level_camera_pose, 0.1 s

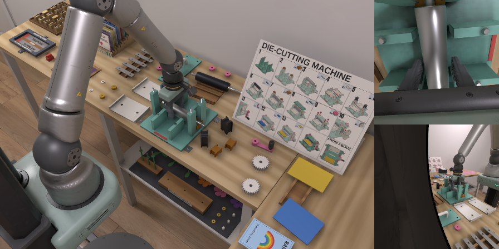R -85 928 911, 0 100 0, -63 0 -78, 48. Camera 981, -4 74 67, 100 5 0
R479732478500600500437500422048

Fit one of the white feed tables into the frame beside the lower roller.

R479729478500600500437500422048
